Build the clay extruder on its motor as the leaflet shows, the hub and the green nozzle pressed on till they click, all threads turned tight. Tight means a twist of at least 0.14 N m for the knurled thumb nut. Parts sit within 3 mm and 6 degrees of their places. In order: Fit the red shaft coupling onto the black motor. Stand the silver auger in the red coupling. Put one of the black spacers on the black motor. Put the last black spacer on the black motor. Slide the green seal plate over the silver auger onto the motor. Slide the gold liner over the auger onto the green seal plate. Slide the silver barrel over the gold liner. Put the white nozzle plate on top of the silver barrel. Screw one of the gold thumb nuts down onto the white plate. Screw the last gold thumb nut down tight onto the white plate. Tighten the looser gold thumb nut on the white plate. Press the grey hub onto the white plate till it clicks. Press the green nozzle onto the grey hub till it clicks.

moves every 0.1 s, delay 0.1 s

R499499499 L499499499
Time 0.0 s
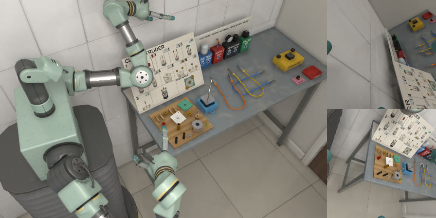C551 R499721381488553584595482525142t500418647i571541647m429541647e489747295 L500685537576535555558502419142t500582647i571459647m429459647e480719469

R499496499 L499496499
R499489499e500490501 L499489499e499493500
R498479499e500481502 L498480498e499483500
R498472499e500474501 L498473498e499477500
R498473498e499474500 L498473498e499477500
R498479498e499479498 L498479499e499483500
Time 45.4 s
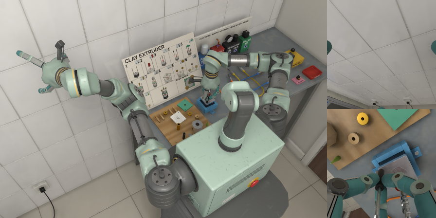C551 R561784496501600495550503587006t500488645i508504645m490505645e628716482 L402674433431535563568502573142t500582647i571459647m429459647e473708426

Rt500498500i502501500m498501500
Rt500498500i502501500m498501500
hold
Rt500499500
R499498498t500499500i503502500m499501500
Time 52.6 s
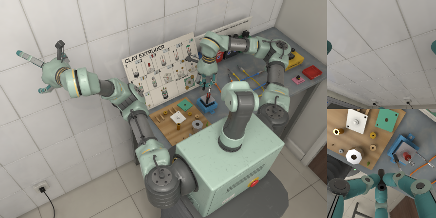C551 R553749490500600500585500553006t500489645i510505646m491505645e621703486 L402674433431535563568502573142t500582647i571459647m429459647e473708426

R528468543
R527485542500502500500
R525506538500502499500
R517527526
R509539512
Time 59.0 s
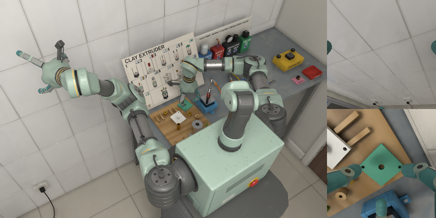C551 R536796502500600500553500585064t500460647i535520646m465520646e603725487 L402674433431535563568502573142t500582647i571459647m429459647e473707426

hold
hold
hold
R500503498500499500500
R500508498
R500510498
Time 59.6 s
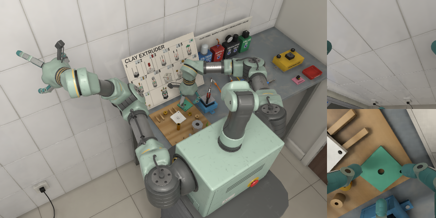C551 R536799502500600500553500585064t500460647i535520646m465520646e603727486 L402674433431535563568502573142t500582647i571459647m429459647e473707426

R500508498
hold
hold
hold
Rt500505500i496498500m504498500
hold
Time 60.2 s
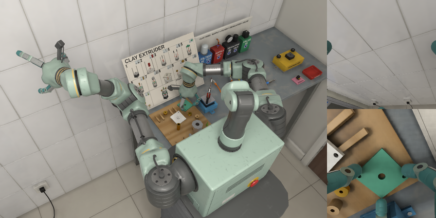C551 R536803501500600500553500585064t500460647i535520646m465520646e603729486 L402674433431535563568502573142t500582647i571459647m429459647e473707426

Rt500505500i496498500m504498500
Rt500505500i499499500m504498500
Rt500505500i501500500m500501500
Rt500503499i496498499m503498499
Rt500506498i491495498m509494498
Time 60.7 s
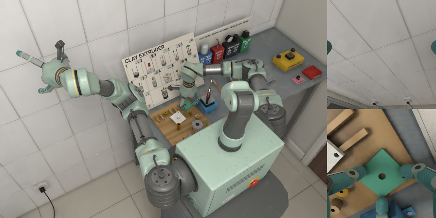C551 R536803501500600500553500585056t500467647i533519647m468519647e603729486 L402674433431535563568502573142t500582647i571459647m429459647e473707426

Rt500510497i485491496m514491496
Ri485491495m515491495
hold
Rt500511496
R500499498
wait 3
Rt500514495i480489493m519488493
R500497499t500525490i468482484m532481484
R500493499t500533484i458476474m541476474
R500486499m542476474
R502473499
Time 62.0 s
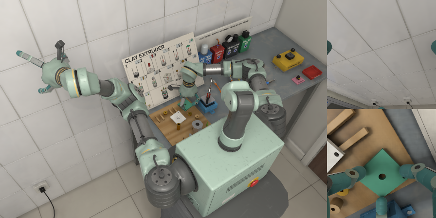C551 R536802501500600500553500585055t500467646i532518647m468519647e603729486 L402674433431535563568502573142t500582647i571459647m429459647e473707426

R505460498500501500500
R510448498500503500500
R516442498500506500500e515472503
R521440498500507500500
R525440499500508500500
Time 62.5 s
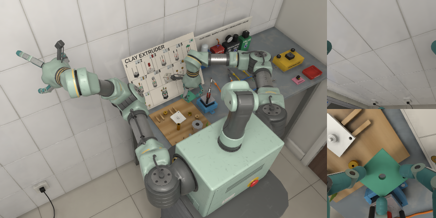C551 R541780501500600500557500582055t500467646i533518647m468519647e610717487 L402674433431535563568502573142t500582647i571459647m429459647e473707426

R528441499500508500500
R530442499500509500500
R531443498500508499500
R532446498500508499500
R534456498499507499500
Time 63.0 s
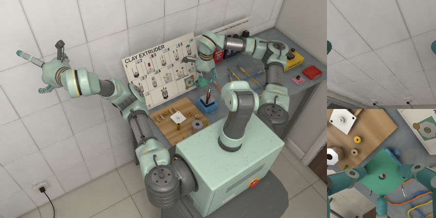C551 R554755502500600501567500574055t500467646i533518647m468519647e622702485 L403674433431535563568502573142t500582647i571459647m429459647e473707426

R535472499499506500500
R527501499
R515527499
R504536498
R499528499
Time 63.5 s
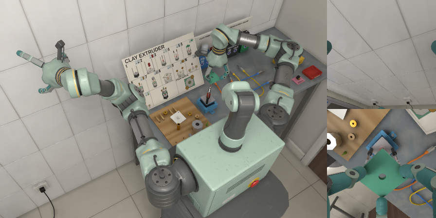C551 R564754503500600500571501570055t500467646i533518647m468519647e631701482 L403674433431535563568502573142t500582647i571459647m429459647e473708426

R498514498
R499505498
hold
hold
hold
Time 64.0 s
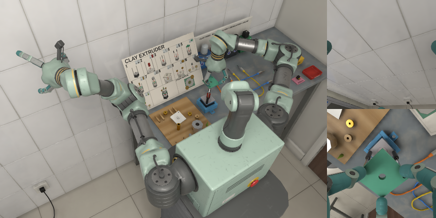C551 R564760503500600500571500570055t500467646i533518647m468519647e631705482 L402674433431535563568502573142t500582647i571459647m429459647e473707426

hold
R500500498501500500500
R500501498
R500503498
R500503498501500500500
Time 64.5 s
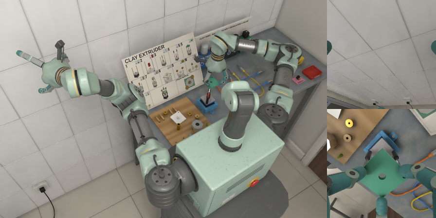C551 R564761502500600500571500571055t500467646i533518647m468519647e632705482 L402674433431535563568502573142t500582647i571459647m429459647e473708426

R500503498
R500503498
R500503499
R499504499
hold
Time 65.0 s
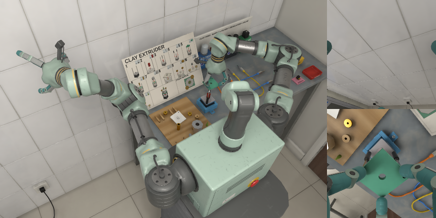C551 R564763502500600501571499571055t500467646i533518647m468519647e632706482 L402674433431535563568502573142t500582647i571459647m429459647e473708426

hold
hold
R500507498
R500518498
R500529498
R500534498
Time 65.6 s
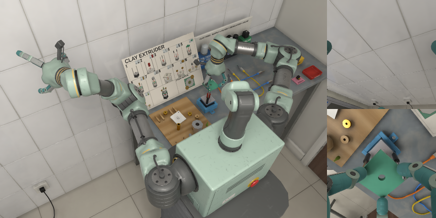C551 R564766503500600501571499571054t500468646i533513646m468521647e632708482 L402674433431535563568502573142t500582647i571459647m429459647e473708426

R501530498
R501523498m542473473
R500513498t500522490i466487483m533478482
R500506498t500505498i485498495m514489494
Rt500492501i500507500m499498499
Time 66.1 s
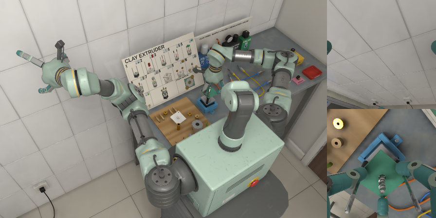C551 R564779503500600501571500570054t500469645i534511646m468521647e632714481 L402674433431535563568502573142t500582647i571459647m429459647e473708426

Rt500490501i503509500m497500499
R500499498t500489502i505508501m497501500
Rt500495501i503505501
Rt500499500i501502500m499501500
R500497499t500501500
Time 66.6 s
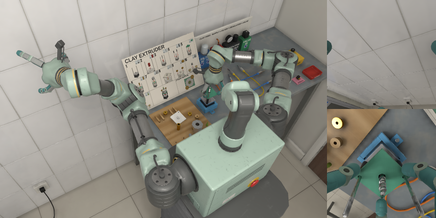C551 R564779502500600501571499571067t500458647i536521647m464520647e632714481 L403674433431535563568502573142t500582647i571459647m429459647e473707426

R500489499i499500500
R498479497t500504500i496498500m504498500
R490468490t500513500i490494500m510494500
R480464481i490494500m510494500
R468470471t500513500i490494500m510494500
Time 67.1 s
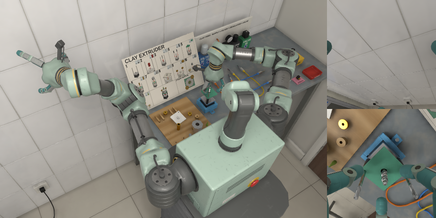C551 R563772501500600501571500571053t500466647i530518647m470517647e631711482 L403674433431535563568502573142t500582647i571459647m429459647e473708426

R459480463500501500500t500506500m504497500
R454491459t500505500i496497500m504497500e458506515
R453496458499502500500t500502499i499499499m502499499e455512514
R454500458499502500500t500510496i489494495m512493495e451513512
R454502458t500501500i498499500m502499500
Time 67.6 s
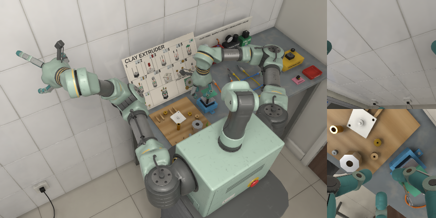C551 R543766482500600501572500569029t500478646i520512645m480511645e613712487 L402674433431535563568502573142t500582647i571459647m429459647e473708426

R454506458500501500500t500507498i491495497m508495497
R456513460500501500500t500496502i503502503m497502503
R462526465i503502502m497502502
R470538473500501500500
R482547482
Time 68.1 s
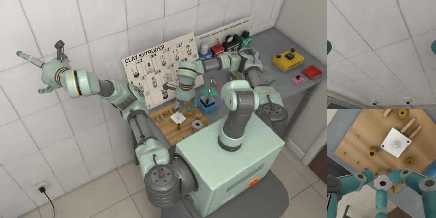C551 R527772467500600501573499568028t500478646i519511646m481511646e594717489 L402674433431535563568502573142t500582647i571459647m429459647e473708426

R491547491
R498538496
R501527499
R501513499500500501500
hold
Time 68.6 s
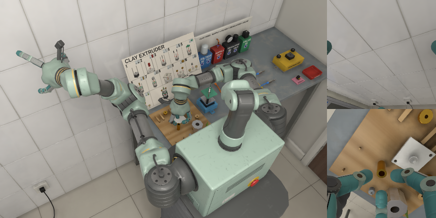C551 R523790464500600500573499568030t500477647i520512647m480511647e589729486 L402674433431535563568502573142t500582647i571459647m429459647e473707426

R500500499
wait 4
R501498499
hold
R501499499
hold
hold
R501505499
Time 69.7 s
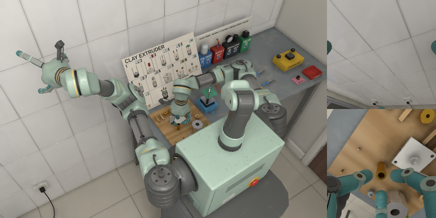C551 R524791464500600500574500568030t500477647i520512647m480511647e590730485 L402674433431535563568502573142t500582647i571459647m429459647e473707426

R501510499
R501516498
R500517499t500504500i496498500m504498500e500515496
R500515498t500509500i492496500m507496500
R500510499t500504499i495497498m505497498
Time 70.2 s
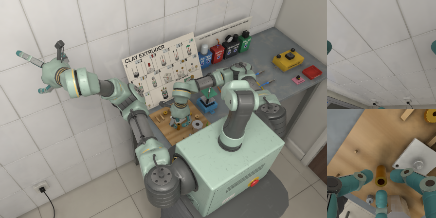C551 R524797464500600500574500568026t500479647i518511647m482511647e590733485 L402674433431535563568502573142t500582647i571459647m429459647e473707426

Rt500503500i497498500m503498500
Rt500504500i496497500m504498500
Ri497498501m503498501
Rt500501500i498499500m504498500
Rt500504498i494497497m506497497
Rt500509495i488493493m512493493
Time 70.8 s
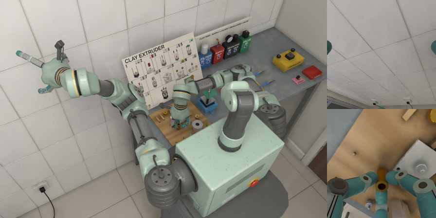C551 R524798464500600500574500568014t500485647i513508647m487508647e591735484 L402674433431535563568502573142t500582647i571459647m429459647e473707426

Rt500514493i483490489m516491489
Rt500513493
Rm515492491
hold
hold
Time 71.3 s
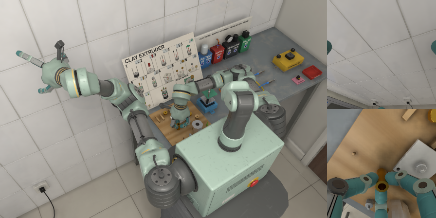C551 R524799464500600500574500568011t500486646i512507646m488506646e591735484 L402674433431535563568502573142t500582647i571459647m429459647e473708426

R500497499
R500494499
R500489499
R501478499
R503467501
R508454506
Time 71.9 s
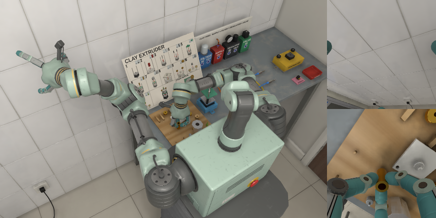C551 R524796464500600500574500568011t500486646i512507646m488506646e591733485 L402674433431535563568502573142t500582647i571459647m429459647e473707426

R514448512
R522447518
R528451523500499499500
R532456527
R534459530i484490490m515494492e536472499
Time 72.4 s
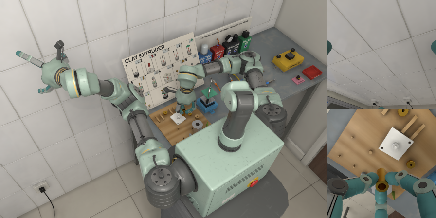C551 R530775470500600500573500568011t500486646i512507646m488506646e598719488 L402674433431535563568502573142t500582647i571459647m429459647e473707426

R535461532500499500500
R535462532
R536462532500499500500
R536462531500499499500
R537464532
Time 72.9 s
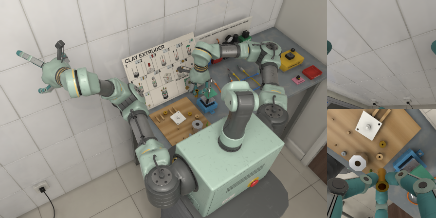C551 R545758485500600500572500569011t500487646i513507646m489507646e615706487 L402674433431535563568502573142t500582647i571459647m429459647e473707426

R536468533500499500500
R535486532500499500500
R532507528
R522528518
R511538509
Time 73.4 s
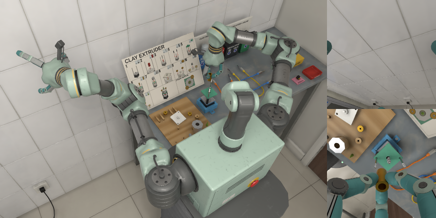C551 R562750502500600500571500570011t500487646i513507646m489507646e630700483 L403674433431535563568502573142t500582647i571459647m429459647e473708426

R502535501
R499524499
R499511498
hold
hold
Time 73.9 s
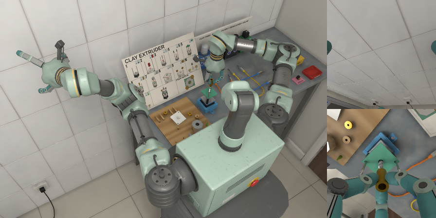C551 R563762503500600500571500570011t500487646i513507646m489507646e630705482 L402674433431535563568502573142t500582647i571459647m429459647e473708426

hold
hold
hold
Rt501511494i483490489
R498498498
hold
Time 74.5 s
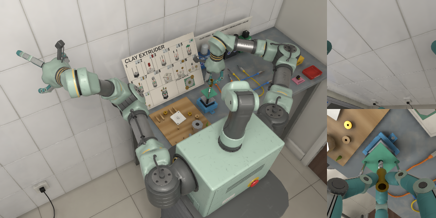C551 R563762503500600500571500570011t500487646i513507646m489507646e631705482 L402674433431535563568502573142t500582647i571459647m429459647e473708426

hold
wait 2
R500501497501500501500
R500503496503500502500
R501504496
R501504498
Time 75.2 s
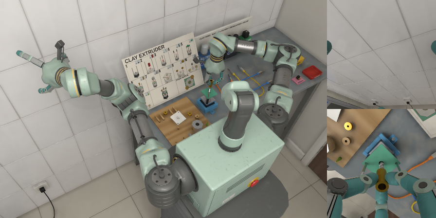C551 R563763503498600502571500570011t500486646i512507646m489507646e632706482 L402674433431535563568502573142t500582647i571459647m429459647e473708426

R500504499
R499504499
R499503498
R500503498
hold
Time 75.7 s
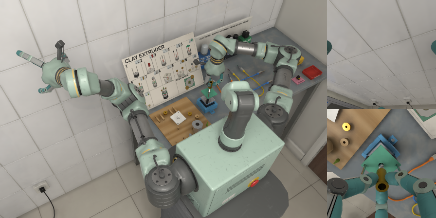C551 R563765503498600502571500570011t500486646i512507646m489507646e632707482 L402674433431535563568502573142t500582647i571459647m429459647e473708426

R500500498
hold
hold
R499507499
R500516499
R500520499
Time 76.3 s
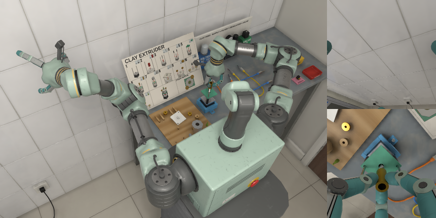C551 R563769503498600502571500570011t500486646i512507646m489507646e632709482 L402674433431535563568502573142t500582647i571459647m429459647e473708426

R500517498t501508496i487492492m511495494
R500511498t500503499i495497498m504498498
R500505498t500499500i501500500m499500500
Rt500498500i502501500m498501500
Rt500497500i503502500m497502500
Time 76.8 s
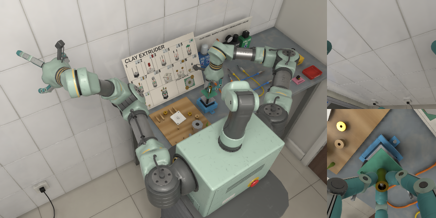C551 R563774503498600502571500570014t500485646i514508647m487507646e632711481 L402674433431535563568502573142t500582647i571459647m429459647e473708426

Rt500496500i503502500m497502500
Rt500496500i503502500m496502500
Rm497502500
R499497498
R500489498t500499500
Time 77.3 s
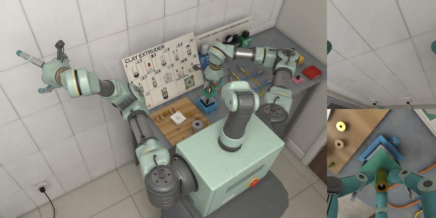C551 R563774503498600502571500570024t500480646i518510647m483510646e632711481 L402674433431535563568502573142t500582647i571459647m429459647e473708426

R500478497t500495500i504502500m496502500
R499462495t500487500i511507500m489506500
R496452489500502500500t500481500i517510500m483510500
R489455475500507500500t500485500
R482466461499514500500
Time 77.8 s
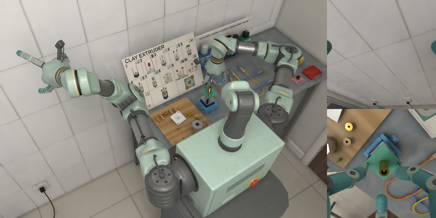C551 R563761501498600503572500569054t500464646i530517647m470517646e632706482 L402674433431535563568502573142t500582647i571459647m429459647e473708426

R477484451499518499500m496502500
R475498448498521499500
R475510449498522499500e473519511
R476516450498522500500
R477525453499521500500
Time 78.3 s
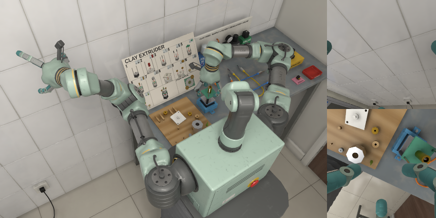C551 R554757480499600501589500546065t500459646i535520647m465520646e624706485 L402674433431535563568502573142t500582647i571459647m429459647e473708426

R479533456499520500500
R484544466499516500500
R489552476499511500500
R495555488
R498553494
